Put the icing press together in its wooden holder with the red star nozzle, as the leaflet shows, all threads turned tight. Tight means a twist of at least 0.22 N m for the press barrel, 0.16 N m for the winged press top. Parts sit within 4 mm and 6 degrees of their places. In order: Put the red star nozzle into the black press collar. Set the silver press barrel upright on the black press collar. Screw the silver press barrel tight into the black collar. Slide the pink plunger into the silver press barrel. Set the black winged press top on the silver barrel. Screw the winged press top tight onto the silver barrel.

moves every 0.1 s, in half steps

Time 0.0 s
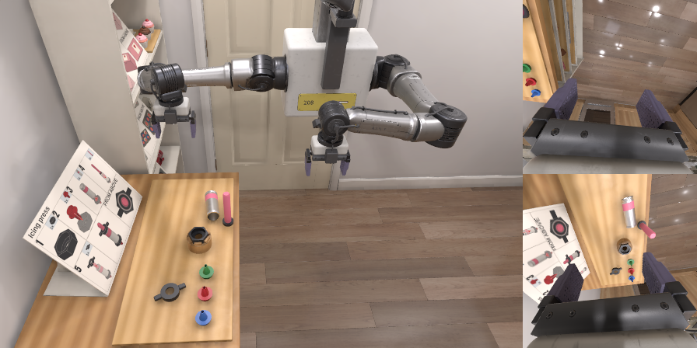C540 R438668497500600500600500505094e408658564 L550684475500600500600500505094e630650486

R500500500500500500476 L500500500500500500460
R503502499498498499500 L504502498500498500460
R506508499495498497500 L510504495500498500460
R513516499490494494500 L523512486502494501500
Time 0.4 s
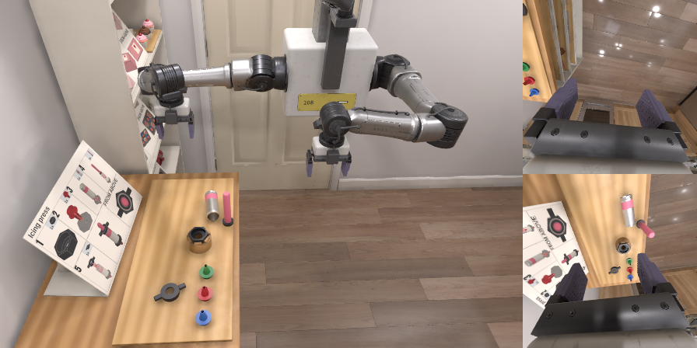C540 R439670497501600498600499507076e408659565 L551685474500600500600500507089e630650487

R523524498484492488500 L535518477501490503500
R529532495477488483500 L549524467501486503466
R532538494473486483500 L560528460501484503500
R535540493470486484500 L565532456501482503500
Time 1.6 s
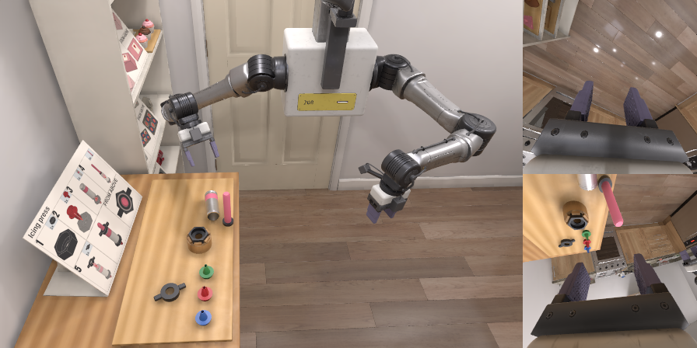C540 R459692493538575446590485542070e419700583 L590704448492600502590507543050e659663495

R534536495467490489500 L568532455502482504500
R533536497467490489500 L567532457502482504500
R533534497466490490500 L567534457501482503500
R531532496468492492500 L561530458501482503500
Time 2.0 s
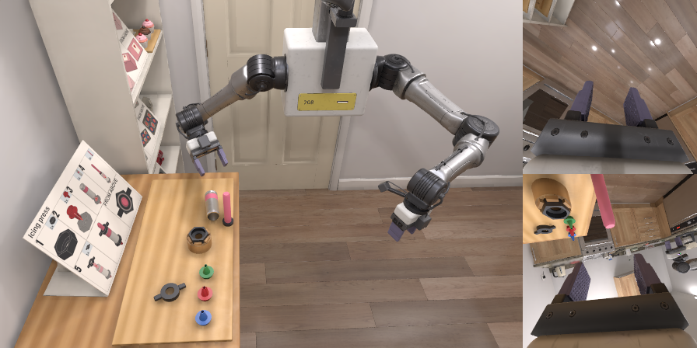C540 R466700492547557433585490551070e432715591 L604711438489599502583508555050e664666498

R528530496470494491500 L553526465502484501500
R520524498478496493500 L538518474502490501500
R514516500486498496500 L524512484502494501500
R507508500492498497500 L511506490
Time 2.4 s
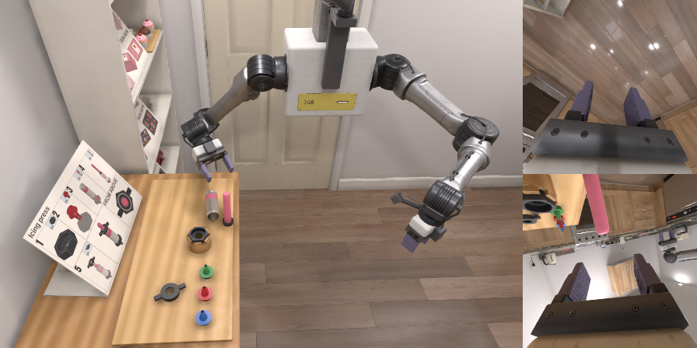C540 R471704492551544427583494555070e442724596 L612715433488599503579508561050e664668499

hold
hold
hold
hold
B500500499
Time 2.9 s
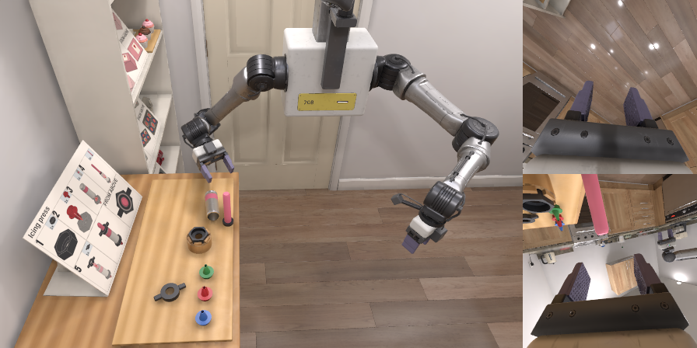C540 R471704492552544427583494555070e443725597 L612715433488599503579508561050e664668499

B500499494
B500498485
B500497473
B500495462
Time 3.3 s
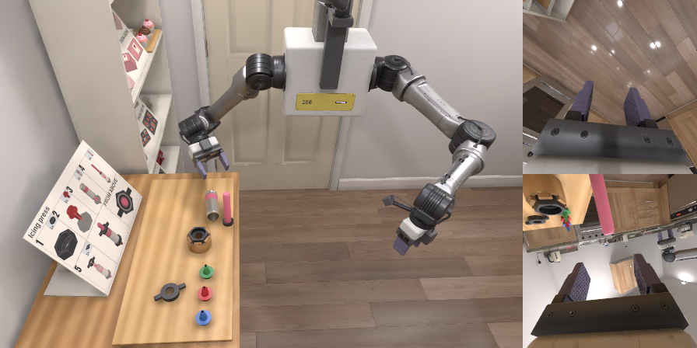C540 R466704495549544425585494552070e443725601 L605715431488599503581508557050e660668494

B500493453
B501492445
B501492437
B501491430
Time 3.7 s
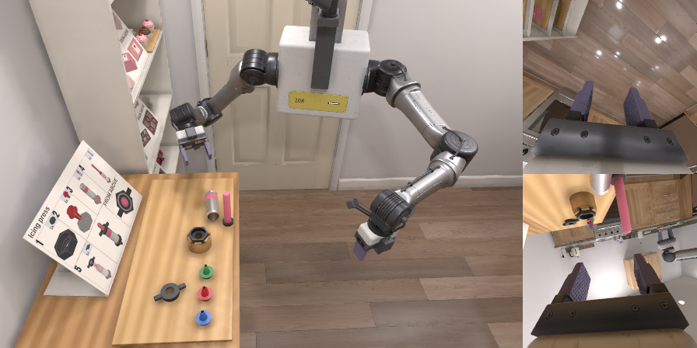C540 R450704511536544418592494538070e444725619 L576715425488599505589508544050e641668479

B502490425
B503489421
B504489419
B504489418
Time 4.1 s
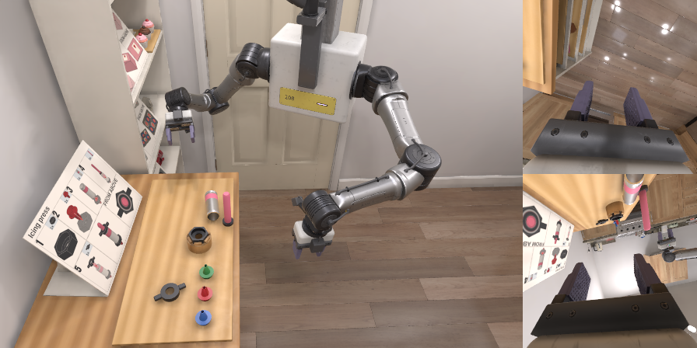C540 R431704537517544412599494516070e450725644 L535715425490599508597508522050e610668463

L502500501499498502500 B505489418
B506490420
B505491424
B505492429
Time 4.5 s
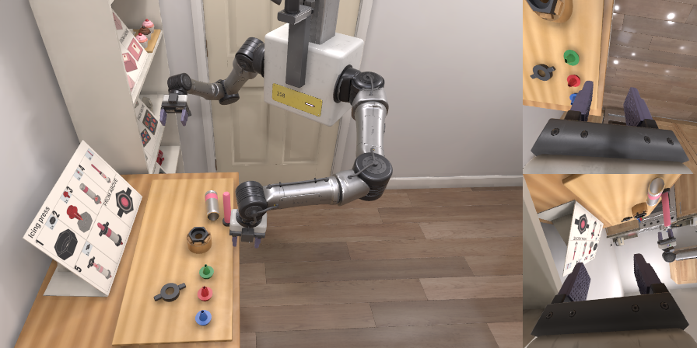C540 R418704566496544410600494492070e461725666 L492715433491599510600509500050e575669452

B506494435
B505494442
B504495451
B504497461
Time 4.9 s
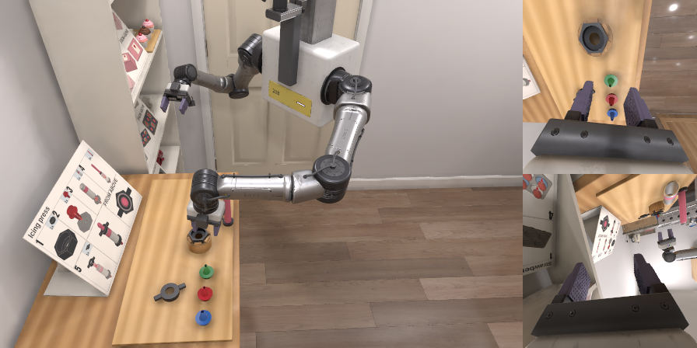C540 R413704590479544413596494474070e473725679 L461715446493599511598509481050e548668449

B503498470
B502498481
B501499491
L500500500
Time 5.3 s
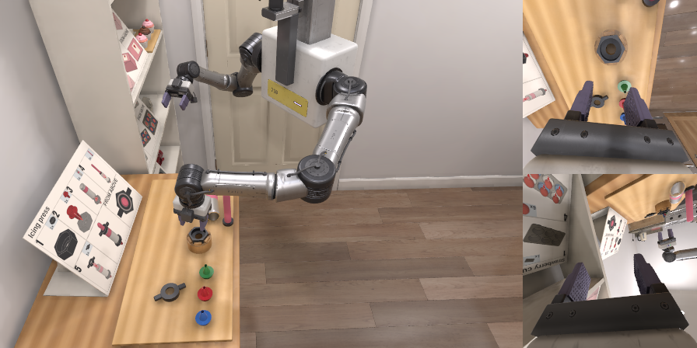C540 R412704597475544414595494469070e478725683 L453715450494599511597509476050e538669449

hold
hold
hold
hold
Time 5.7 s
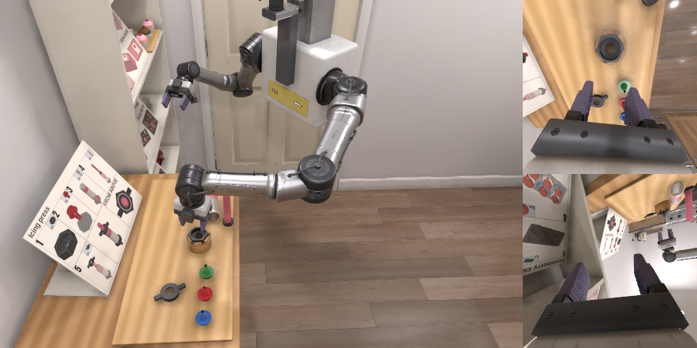C540 R413704596475544414595494469070e478725683 L454715449494599511597509477050e538669448

R502502489501498503500 L503506492498498499500
R506504475503494507500 L506514480498496499500
R511506455505486510500 L509526459497492498500
R516508437507480516500 L511534441496490495500
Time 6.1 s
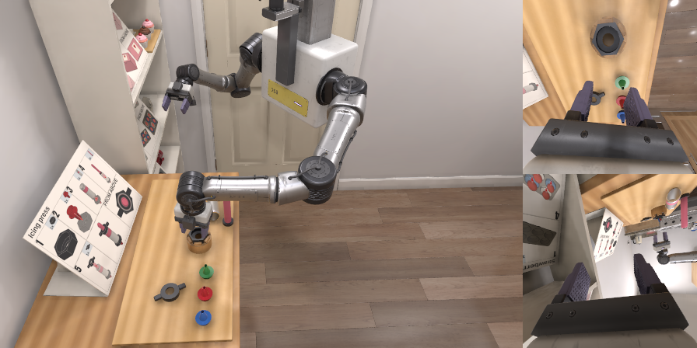C540 R414705590478545413597500476070e475725682 L455719443495599509598507480050e539669449

R519508420507476519500 L515544427494486494500
R522510412506474520500 L518550419493484496500
R521510409505472522500e440508453 L522554415493484496500
R523512411505472522500e442512445 L523554418492484495500
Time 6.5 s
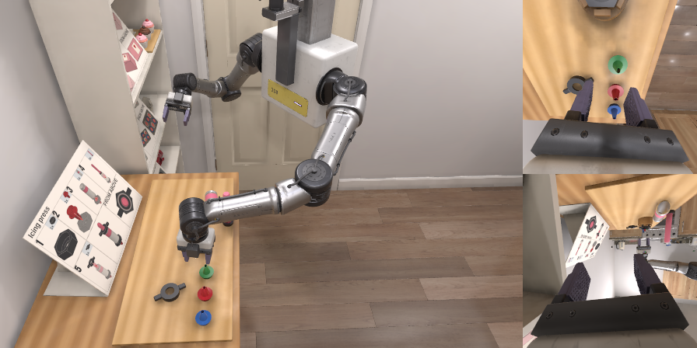C540 R418708571488546412599516495070e462726675 L459729426498600505600503491050e537673450

R521510417503474521500e447510446 L523548425492486495500
R518508426503478518500e456508449 L520540434493488496500
R513506449501484513500e471506460 L514530455494490499500
R508504468502490508500 L508518472496494500500
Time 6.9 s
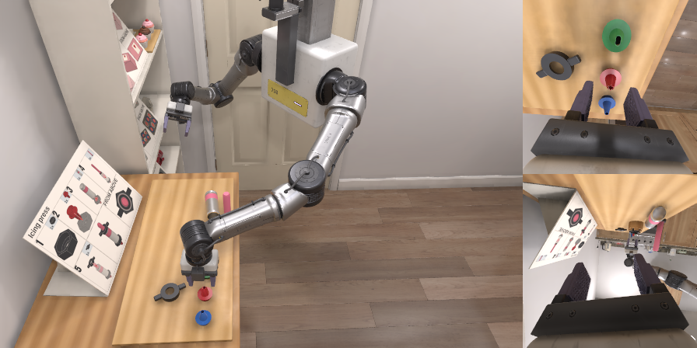C540 R422709557495547412596528509070e453728664 L463737414500600500600500500050e534676452

L505508489
R500500496499498502500
L500500500
hold
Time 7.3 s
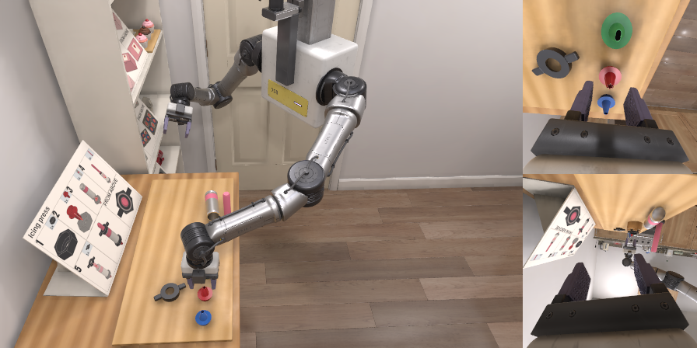C540 R422709556496546412595529511070e452728663 L463738413500600500600500500050e533676452

L500502500
L498508499
L498518499
L500532500
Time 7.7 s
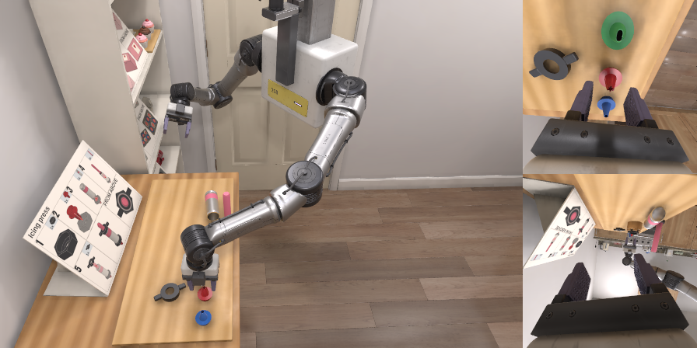C540 R422709556496546412595529511070e452728663 L463740413500600500600500500050e532677453

L500542500
L500544500
L499538502
L500526500
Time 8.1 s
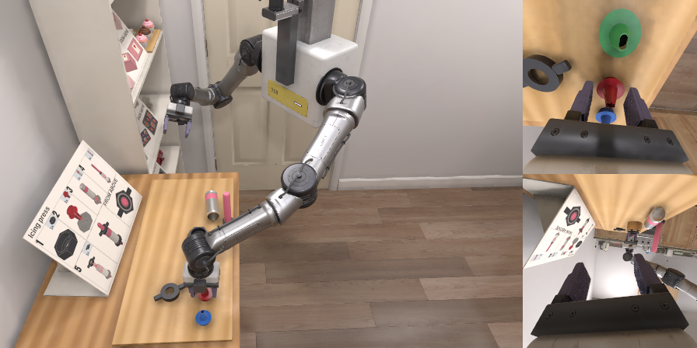C540 R422709556496547412595529511070e452728663 L463749413500600500600500500050e529682456

L500516500
hold
L500502500
hold
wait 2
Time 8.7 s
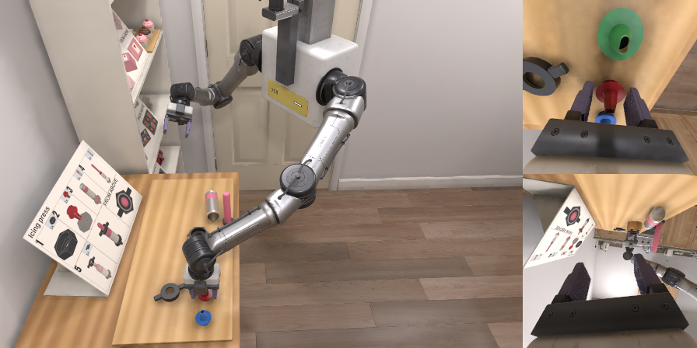C540 R422709556496546412595529511070e452728663 L463750413500600500600500500050e529683457

L500500500500500500467
hold
hold
hold
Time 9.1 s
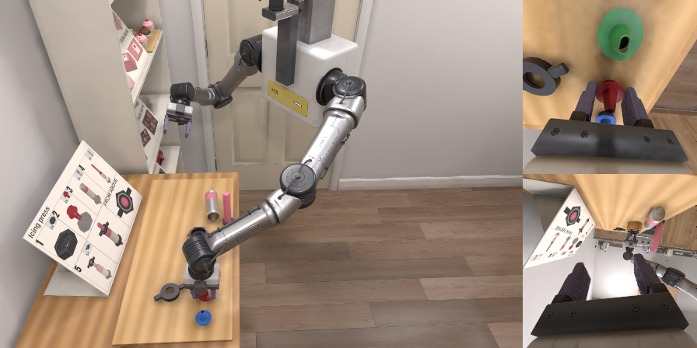C540 R422709556496546412595529511070e452728663 L463750413500600500600500500042e529683457

hold
hold
hold
R503500492501496503500 L500492500
R507500481501492506500 L500484500503500502500
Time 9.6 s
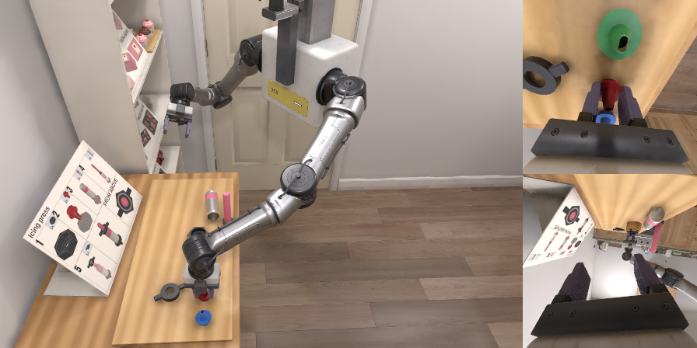C540 R422709555497547412595530512070e452728662 L463749413500600500600500500026e529682456

R513498464501488510500 L498476503510500506500
R513496464500488512500 L498476503512498507500
R508498479499492506500
hold
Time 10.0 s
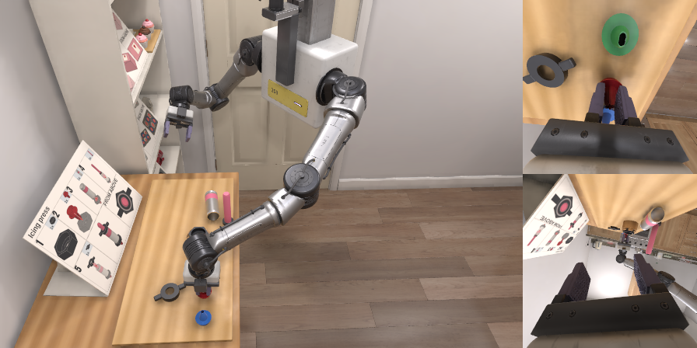C540 R424709549500546411592535519070e448728658 L463745413496600506600504501019e531681455

hold
R503500492501498503500 L500492500502500501495
R508498479500492507500 L500482500503500502500
R514496462498486511500 L499472502510500506500
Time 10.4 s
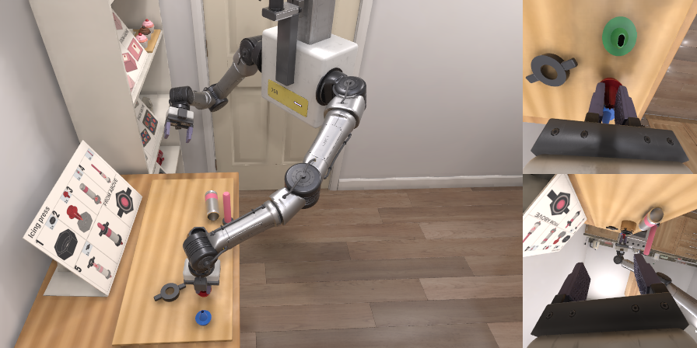C540 R425709547502547412590538522070e447728656 L463743414495600508600505501018e531680455

R520496449498480515500 L497468508517498511500
R525494438497476520500 L497466512524498518500
R528492433496476521500 L497468517529498521500
R529492431495474523500e480504431 L498470522533498523500
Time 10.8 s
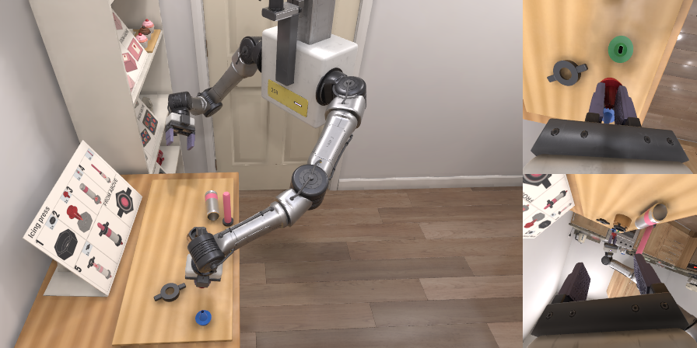C540 R431708534510545412578551535070e441728645 L462736417482595526598517504018e535680453

R531492432493474522500 L496472528534498521500
R531490432493474522500 L498472529534500521500
R529490431492474521500 L498472534534500521500
R529490431491474522500 L498472537533498523500
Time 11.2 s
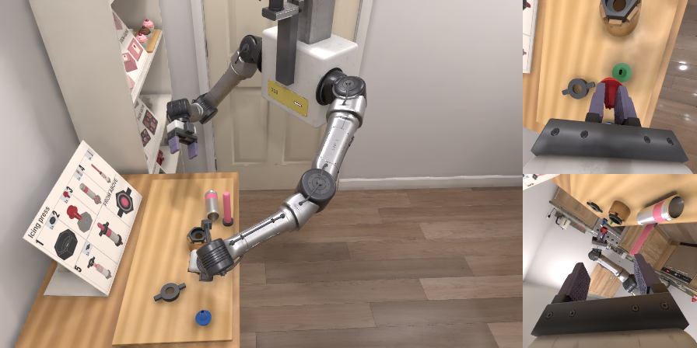C540 R437706519521543412561565546070e437728631 L461730424468582548595530511018e539682451

R529494431489476521500 L498474537533498523500
R528494433489476521500e495498436 L499474535534498521500
R525496433487476520500 L498474537534500521500
R525496433487476520500 L498474537534500521500
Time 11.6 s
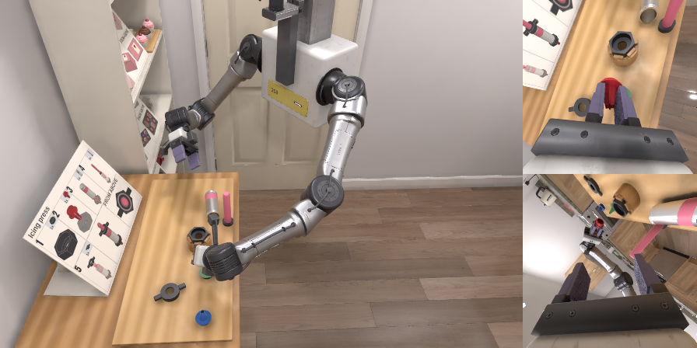C540 R442705504530540413541577549070e435727617 L461724431456562565589541520018e545687451

R525498433486478522500 L498476537536500522500e520524506
R522500434485478521500 L499478535536498522500
R520502434485478521500 L499476535534498521500
R518502433483478520500 L500476533534500521500
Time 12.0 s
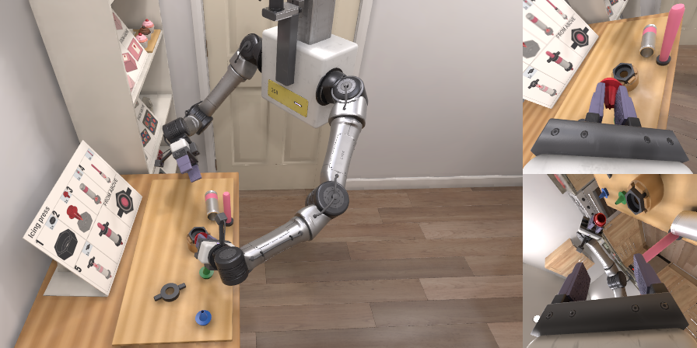C540 R447705490538536415520587545070e435724604 L461719439448537577582548533018e549693452

R518502433483480520500 L499476532534500521500
R518504433483480520500 L500478531534500521500
R518502433480480521500 L500476531534500521500
R519504436478480520500 L501476529534500521500
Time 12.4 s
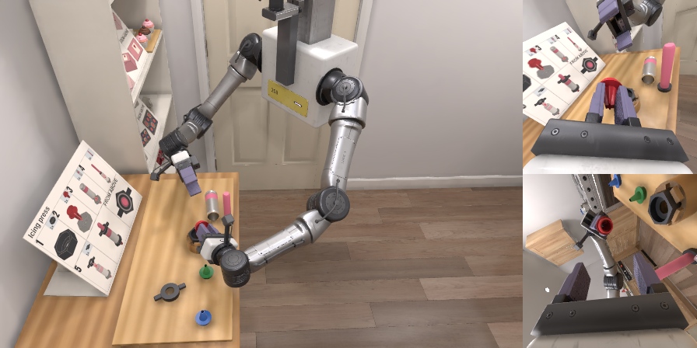C540 R451705476546530417501594534070e436721592 L461714445444508583574550545018e551701456

R519504436478482520500 L500476526534500521500
R519504436478482520500 L501476524532500520500
R519500436479484518500 L501478522529500518500e499538525
R521502444484488514500 L500482514522500514500e496532526
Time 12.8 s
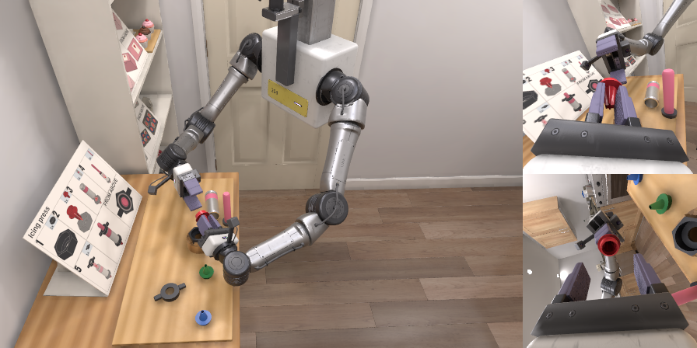C540 R455706462553524419485597519070e440718579 L461709450445482582567548556018e552708460

R520504453489492510500 L501490510514500508500e496522518
R519506462494496506500 L501496506e496510510
R518506471 L502498501502500501500e498504503
R513504482 L500498500
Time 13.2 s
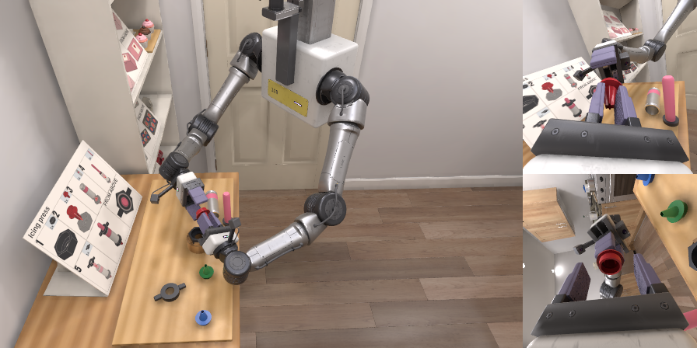C540 R459707455555523420481597515070e445715571 L462708451445477581566548558018e551711463

R506504490
hold
R501500498
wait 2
R500500500500500500461
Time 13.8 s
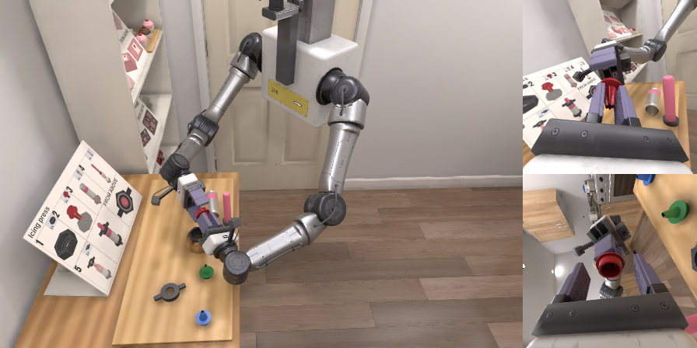C540 R459707454555523419481597515070e446714570 L461708451445477581566548558018e551711463

hold
R498500499
hold
hold
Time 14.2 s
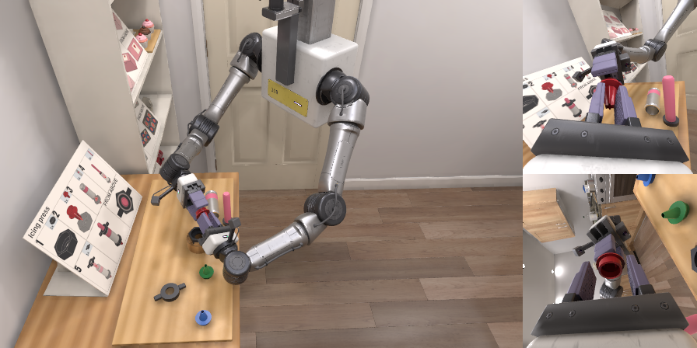C540 R459707454555523419481597515046e446714570 L461708451445477581566548558018e551711463

hold
hold
hold
R500500500
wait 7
L500502500500500500532
hold
hold
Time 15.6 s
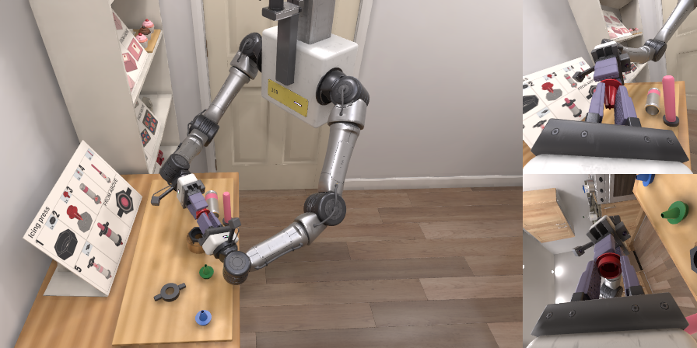C540 R459708454555523420481597515034e446714570 L461708451445477581566548558018e551711463

hold
hold
hold
hold
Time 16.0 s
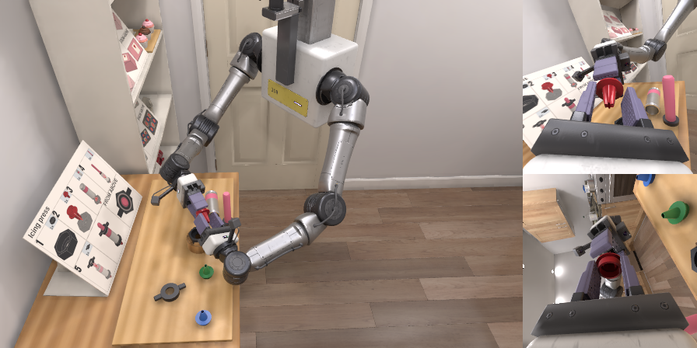C540 R459707454555523419481597515034e446714570 L461709451445477581566548558046e551711463

hold
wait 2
R498500503
R493498507 L501500498
R489498514502500504500 L503500495
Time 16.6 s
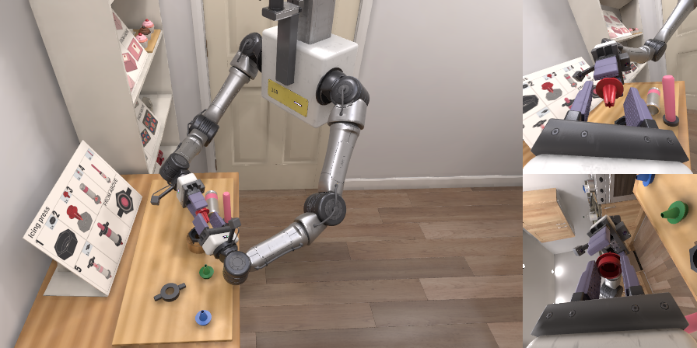C540 R459707454555523419481597515034e445715570 L462709451445477581566548558050e551711463

R486498519507500511500 L505502492
R487500520512498519500 L506504490499500497500
R489504514515494526500 L507504488497500493500
R492508509517492529500 L509504489496500491500
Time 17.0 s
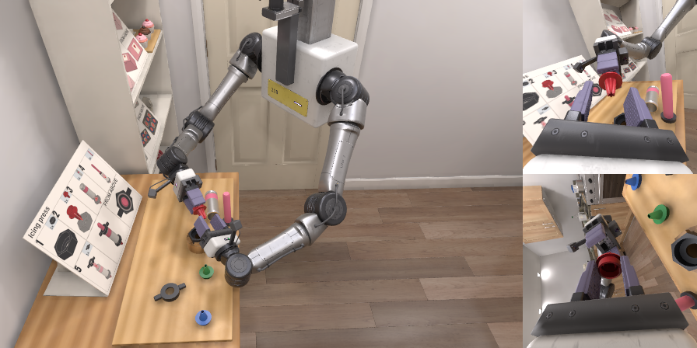C540 R456708458552536423468592521034e440711573 L463709449445479581567547558050e552710462

R494512506519494531500 L510504487495500490500
R496514507520492532500 L508504491496500488500
R497516505520490532500 L506502494495500485500
R495518504520490532500 L505502496494500482500
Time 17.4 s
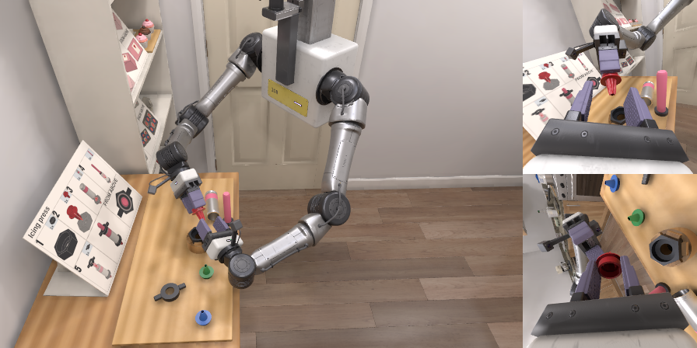C540 R455711459546557432447579531034e435704570 L464710447443487581571542556050e554709460

R496520502521490530500 L505502496493498481500
R499522502521488530500 L506502499493498481500
R499524502521488530500 L506502499493498481500
R499524502522488528500 L504500500493498481500
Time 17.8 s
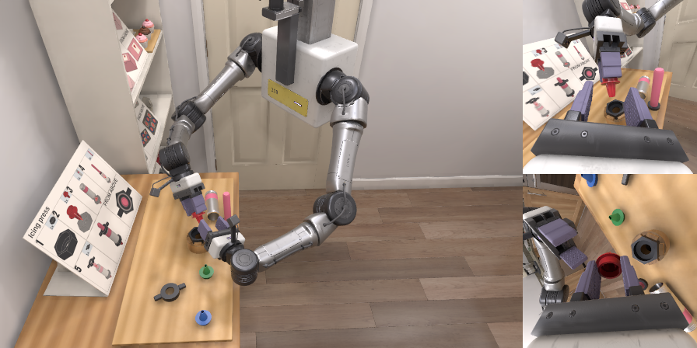C540 R455715460536576446429560537034e434696565 L465710446441499581576535555050e558706458

R496522502524486526500 L504500500493496481500
R499522502524486526500 L504500500493496484500
R499524502524486526500 L504500500493496484500
R499522502524484526500 L504500500493496481500
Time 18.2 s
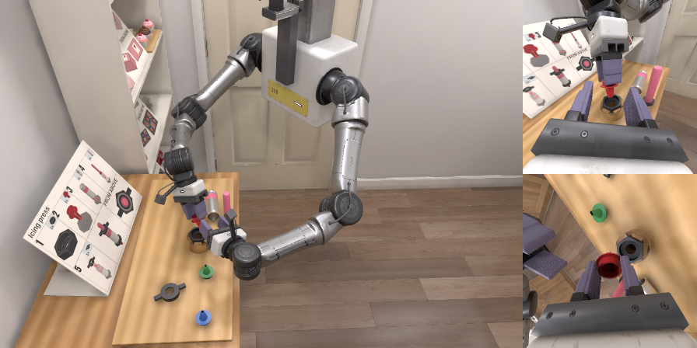C540 R454720460524590464416538538034e437689558 L466710447440511579578528555050e562704456

R496520502525484525500 L504500500493496481500
R498520503526484523500 L504498500494496482500
R498518503526484523500 L504500500494494482500
R498518503526484523500 L504500500493494484500
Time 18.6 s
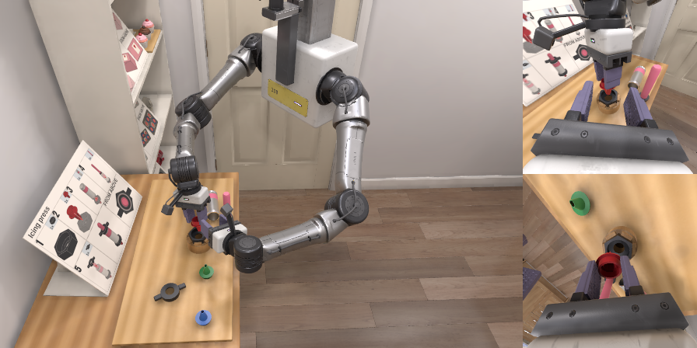C540 R453724461513597481408519533034e443683550 L467710447440521577580521557050e565701454

R498518503525486520500 L504500500494494487500
R498522503521488515500 L504500500496496488500
R498528503513492510500 L503500499496496491500
R499530502507496504500 L502498501497498493500
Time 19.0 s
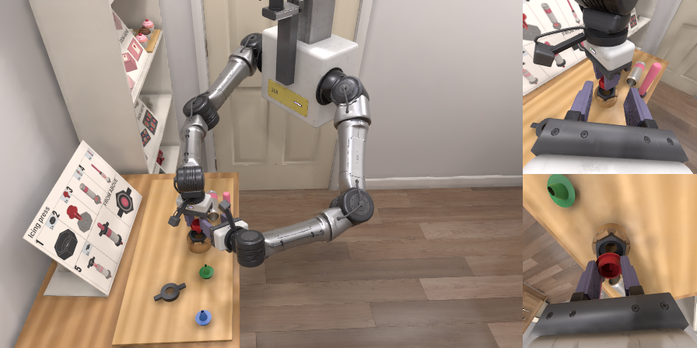C540 R453729461501600498403501525034e450680544 L468710447439531573579516559050e568699452

R499524502503498502500
R500514500 L500500500499500497500
hold
hold
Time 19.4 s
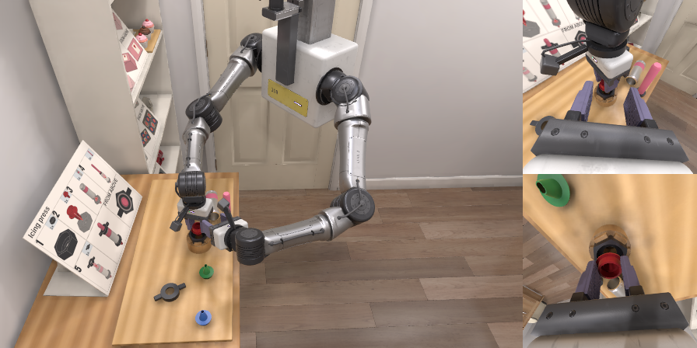C540 R453733462500600500403500524034e452681543 L468710447440533573579514559050e568699452

R500500500
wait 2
R500504500
R498510499
R499518497
R499522497
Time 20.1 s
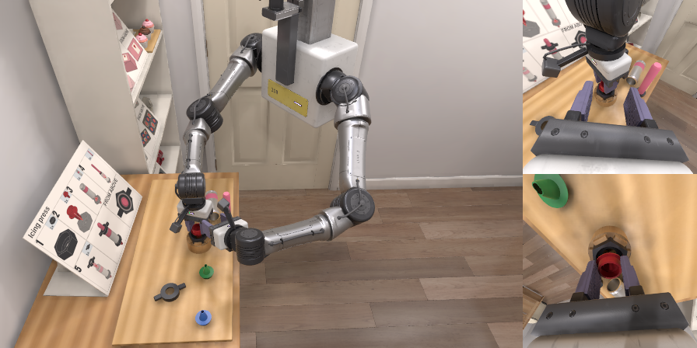C540 R453735461500600500403500524034e453681543 L468710447440533573579514559050e568699452

R500524500
R498522499
R500516500 L500500500
R500510500
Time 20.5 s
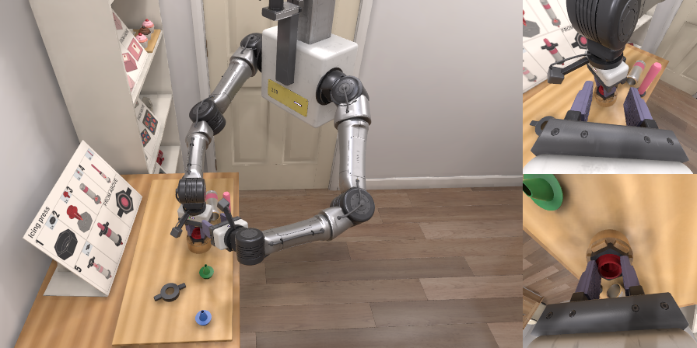C540 R453739461500600500403500524034e456683542 L468710447440533573579514559050e568699452

hold
hold
R500500500500500500530
R500498500
R500496500
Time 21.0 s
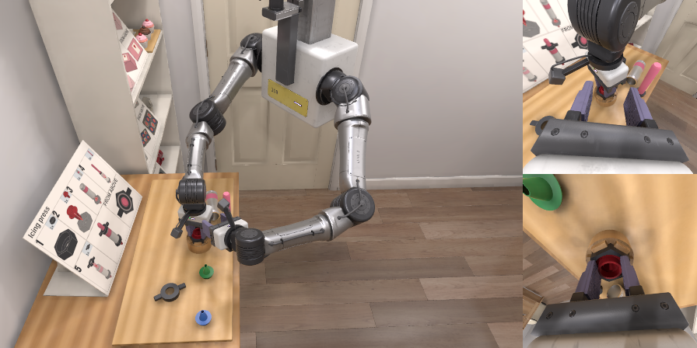C540 R453740461500600500403500524035e456683542 L468710447440533573579514559050e568699452

R500494500
R499492502
R495488508500498500500
R484476525500492500500
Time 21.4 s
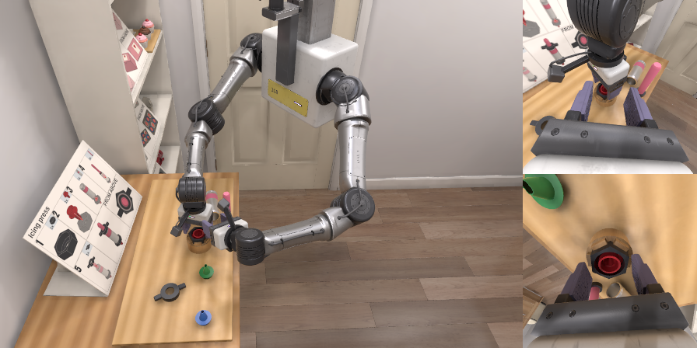C540 R452738462500600500403500523064e454683543 L468710447440533573579514559050e568699452

R471468546500488500500
R461470570500486500500
R458480587500484500500
R466494599501480498500
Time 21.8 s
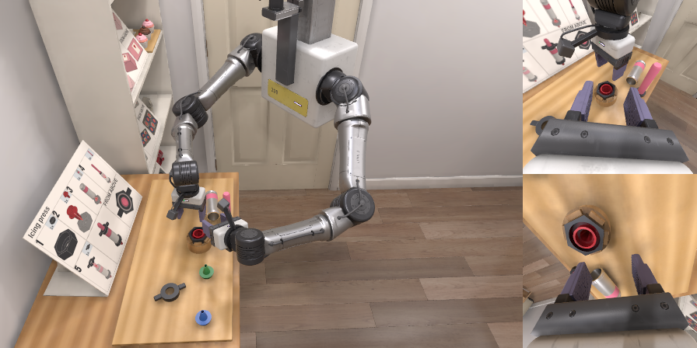C540 R445732475499600499401499513064e436686557 L468710447440533573579514559050e568699452

R481506602501478498500
R513516588503478499500
R543524571503476499500
R565526550501474498500e489520529
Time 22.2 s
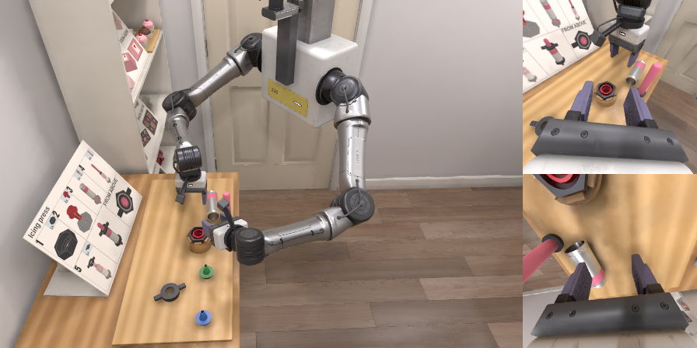C540 R447734494499600500400499497064e425691572 L468710447440533573579514559050e568699452

R573526534500476500500 Le505494496
R558516520500482500500
R536510513501488498500
R515504507
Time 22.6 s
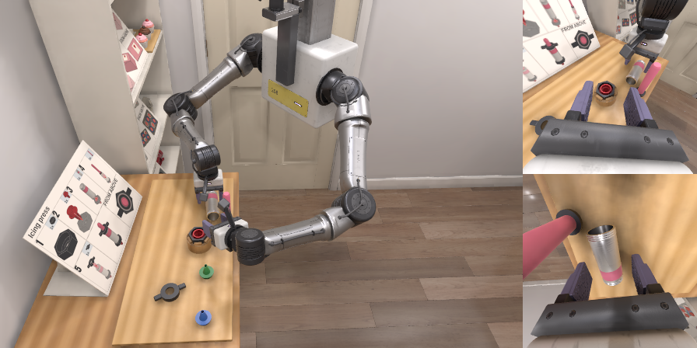C540 R459738499500600499401500483064e425694574 L468710447440533573579514559050e568698451

hold
hold
hold
R500508500
R500520500500498500500
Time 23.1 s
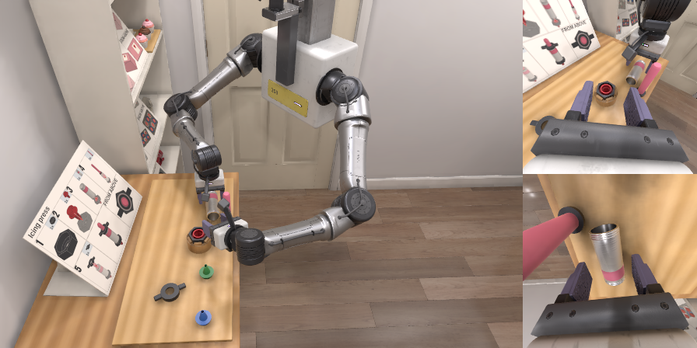C540 R459739499500600500402500483064e426695574 L468710447440533573579514559050e568698451

R502536501
R503544499
R501546498
R500542500
